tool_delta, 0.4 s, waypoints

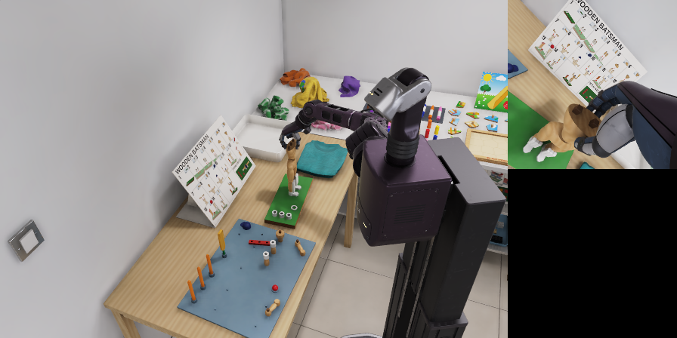R 66 1069 1427, 4 100 -1, -94 4 34, 32, tips 13 15 104, 20 60 105, 5 60 105, -8 36 48, -18 35 42. Base. Camera 1335, -5 63 77, 100 8 0

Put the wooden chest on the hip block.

R499500505500500500485t502522495i499489497m500490497r500499501l501499501 B500500500
